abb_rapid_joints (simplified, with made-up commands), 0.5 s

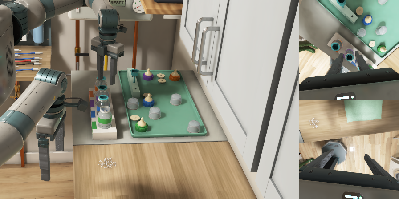R joints 94 63 -81 144 101 -96 82, 375 -281 183, 0 0 -100, 0 -100 0, 128. L joints 89 69 -86 137 -88 92 -48, 412 328 140, 0 0 -100, 90 -44 0, 49. Torso joints 771. Base. Camera 715 -1343 1052, -6 86 -51, 99 12 8
T_ROB_R: MoveAbsJ [93.6,63.3,-81.4,144.2,100.5,-95.5,81.6], v10, fine, tool0;
T_ROB_R: g_MoveTo 128.0;
T_ROB_L: MoveAbsJ [89.3,69.3,-86.3,137.5,-88.2,92.0,-47.8], v10, fine, tool0;
T_ROB_L: g_MoveTo 49.0;
Set_torso [770.6];
Set_base [0.0,0.0,0.0];

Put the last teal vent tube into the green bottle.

T_ROB_R: MoveAbsJ [93.5,63.3,-81.4,144.2,100.5,-95.5,81.6], v10, fine, tool0;
T_ROB_L: MoveAbsJ [87.0,77.4,-84.9,118.1,-89.7,92.0,-75.3], v300, fine, tool0;
Set_base [-0.1,-0.2,0.0];
